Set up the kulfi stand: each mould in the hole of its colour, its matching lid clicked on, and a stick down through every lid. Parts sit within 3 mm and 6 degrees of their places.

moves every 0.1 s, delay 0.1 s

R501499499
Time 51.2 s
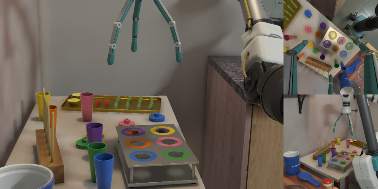C516 R500559537500600500521500402175t500404700i583548700m417548700e572503589

R501498499t500506500i495497500m505497500
R500497499t500512500i490494500m510494500
R497499498t500512500i490494500m510494500
R493503498t500511500i491495500m509495500
R489509497t500511500i490495500m510495500
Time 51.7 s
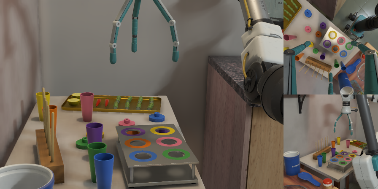C516 R500559537500600500521500402157t500415700i574542700m426542700e571503589

R486514497t500511500i490495500m510495500
R484519496t500511500i491495500m509495500
R482523495t500511500i491494500m509494500
R480526495t500511500i491494500m509494500
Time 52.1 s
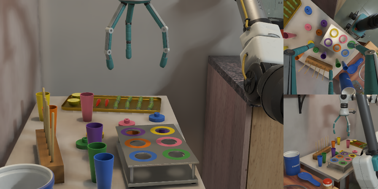C516 R495563536500600500521500402130t500429700i562536700m438536700e567503588

R479528496t500511500i490494500m510494500
R478529496t500511500i490494500m510494500
R478530495t500511500i490494500m510494500
R478529495t500511500i490494500m510494500
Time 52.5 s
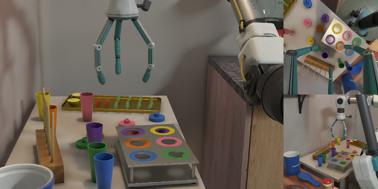C516 R488573535501600500521500402102t500444700i550529700m450529700e561503587

R478529495t500512500i490494500m510494500
R479529495t500512500i490494500m510494500
R480529495t500511500i489494500m511494500
R481527496t500505499i493496499m507496499
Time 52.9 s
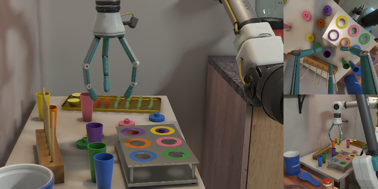C516 R479584534501600500521500402072t500459700i538521700m462521700e553504585

R483525497t500517496i479488495m521488495
R487521497t500502500i498499500m502499500
R491518497t500510498i488493497m512493497e484509500
R494513498t500492502i509505502m491505502
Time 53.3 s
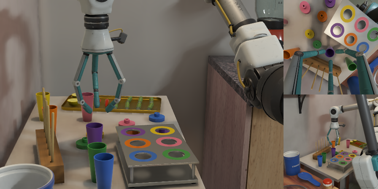C516 R473593533501600500521500402037t500473697i521512697m479512697e546505583

R497509498
R499505499
Ri503502501m497502501
hold
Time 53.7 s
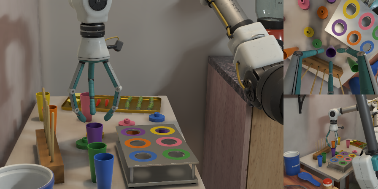C516 R471598532500600500521500402054t500466699i529516699m471516699e543507583

hold
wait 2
R502497499
R503497498
hold
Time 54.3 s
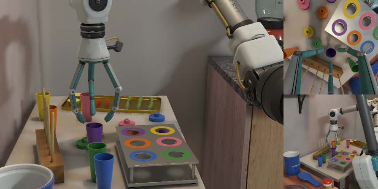C516 R471598532500600500521500402056t500466699i530517700m470517700e543507583

R502498499
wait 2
R501504499
R501509499
R501515499
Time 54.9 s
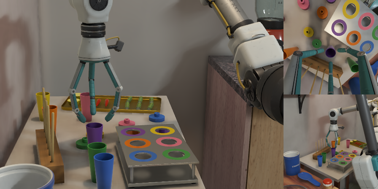C516 R471598532500600500521500402056t500466699i530517700m470517700e543507583

R501517499t500503500i497499500m503499500
R501516499t500505500i496498500m504498500
R501512499i496497500m504497500
R501507499t500505500i496497500m504497500
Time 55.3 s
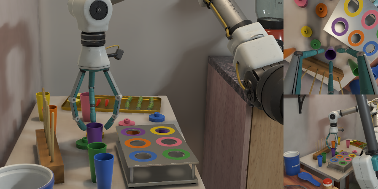C516 R471603532500600500521500402051t500468699i528516700m472516700e542508583

Rt500505500i496497500m504497500
Rt500505500i496498500m504498500
Rt500505500i496498500m504498500
Rt500501500i499500500m501500500
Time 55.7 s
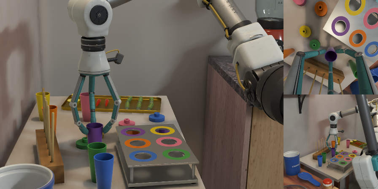C516 R471606532500600500521500402040t500474700i523513700m477513700e541509584

Rt500506498i491495497m509495497
R501496500t500512496i484490494m517490494
R502492500t500517495i478487492m522487492
R503483500i479488493
R506473501500499500500i479489493
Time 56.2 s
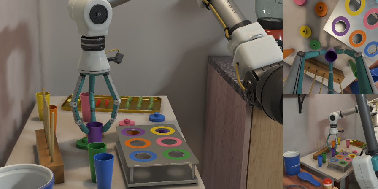C516 R471605532500600500521500402036t500476699i521512699m478513699e541509584

R512465504500496500500
R523460508500493500500
R535464513500490500500
R545473518500487500500e535515531
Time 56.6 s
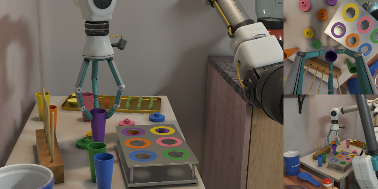C516 R475595533500600500524500403036t500477699i521512699m478513699e547507585

R547484519501486500500e534522534
R544493518501487500500e529525532
R534498514501490499500e521522524
R524502509500493499500e513517517
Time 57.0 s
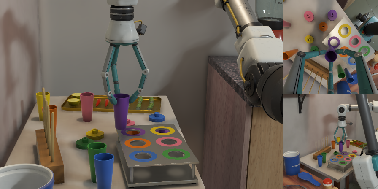C516 R490588540499600500539500408036t500477699i521512699m478513699e560513596

R514503504500496499500e506511510
Re501506505
hold
hold
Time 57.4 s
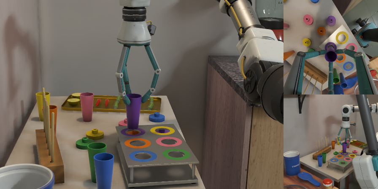C516 R496589542500600499545500411036t500477699i521512699m478513699e564517600

R501504500
R501509501
R501519501
R501526500
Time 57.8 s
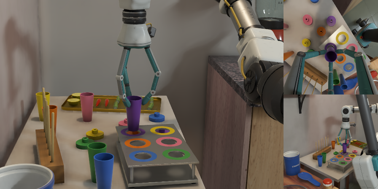C516 R496591542500600500545500411036t500477699i521512699m478513699e564517600

R502528500
R502525500
R502518499
R501512499t500511497i484492495m516490495
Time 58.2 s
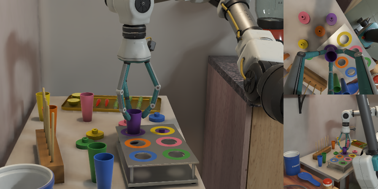C516 R496601543500600500545500411036t500477699i521512699m478513699e563521602

R501507499t500504499i495497499m505496499
R501504499t500499500i501500500m499500500
Rt500499500i501501500m499501500
Rt500498500i502501500m499501500
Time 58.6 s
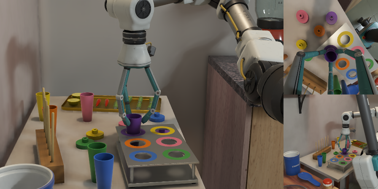C516 R496603543500600500545500411039t500475699i522513699m477513699e562522603

Rt500498500i502501500m499501500
Rt500494500i505503500m496503500
Rt500493500i506503500m494503500
Rt500494500i505503500
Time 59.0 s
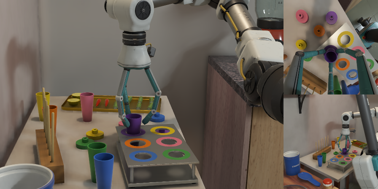C516 R496604543500600500545500411047t500471699i526515699m474515699e562522603

R501497499
R501493499
R500486497
R497479489
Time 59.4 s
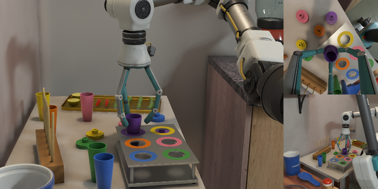C516 R496603542500600500545500411055t500466699i530517699m470517699e562522603

R492474479
R485477463
R480484450
R477492442
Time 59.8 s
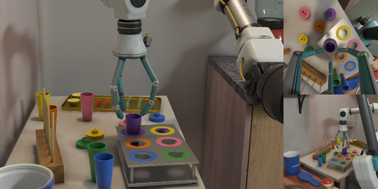C516 R492595535500600500545500411055t500466699i530517699m470517699e559514597

R476498439e454481458
R476500440e448497465
R476502441e444510471
R478504447e447516475
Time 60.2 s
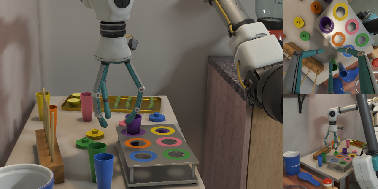C516 R483594514501600501545500411055t500466699i530517699m470517699e543505581

R482505454e455517479
R488506467e466516485
R493506479e478513492
R498505490e488509498
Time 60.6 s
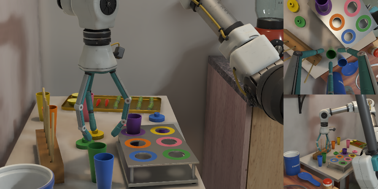C516 R476597500500600500545500411055t500466699i530517699m470517699e527509573

Re494506501
hold
hold
hold
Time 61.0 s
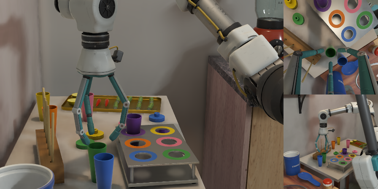C516 R476598498500600500545500411055t500466699i530517699m470517699e525511572

R501503500
R501509500
R501515500
R501518499t500502500i498499500m503499500
R502516499t500504500i496498500m504498500
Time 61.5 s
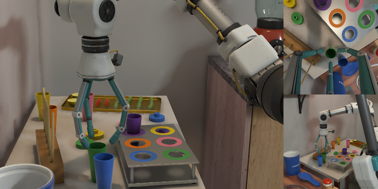C516 R476601498500600500545500411055t500466699i530517699m470517699e524512572

R502512499m504498500
Rt500504500i496498500m504498500
R501502500t500504500i496498500m504498500
Ri496498500m504498500
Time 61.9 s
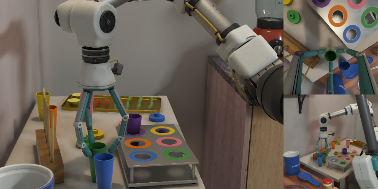C516 R476606498500600500545500411046t500471699i526515699m474515699e523513572

Rt500504500i496498500m504498500
Ri496498500m504497500
Rt500499500i499500500m501499500
R501496499t500505498i491495497m509495497
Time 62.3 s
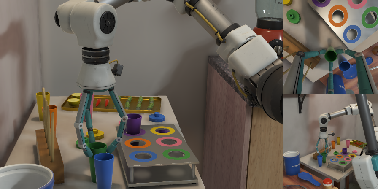C516 R476606498500600500545500411039t500474699i522513700m478513700e523513572

R502490499t500512497i484490495m517491494
R505480500t500517495i479488492m522488492
R511467501i480488493
R522460503t500515496m520489493e517493510
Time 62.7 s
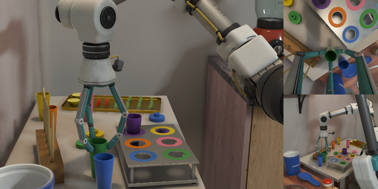C516 R476602498500600500545500411036t500476698i522512699m479512699e524512572

R537459505t500514496i480488493e523494517
R550466508e527497522
R560476510e530500526
R564486511e530503527
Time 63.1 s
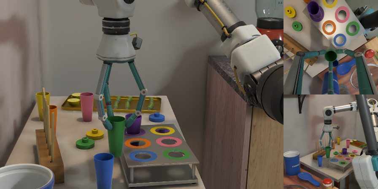C516 R489589500500600499545500411036t500476698i522512699m479512699e532509577

R566493511e528507527
R564497510e525509525
R559500509
R547503508
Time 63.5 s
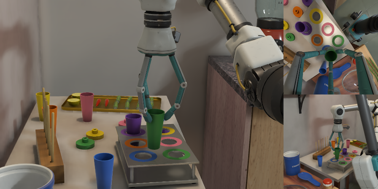C516 R511587504499600499545500411036t500476698i522512699m479512699e543510586

R532506505
R519506502
hold
hold
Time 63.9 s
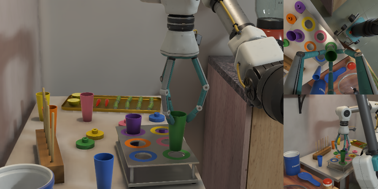C516 R522589506500600500545500411036t500476698i522512699m479512699e548512591

hold
hold
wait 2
R501503500
R500509500
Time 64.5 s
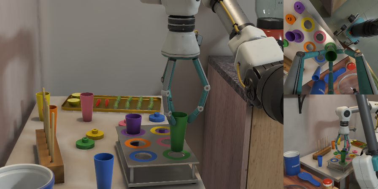C516 R522589506500600500545500411036t500476698i522512699m479512699e548512591

R500518500
R500525499
R501527499e489510502
R501525499
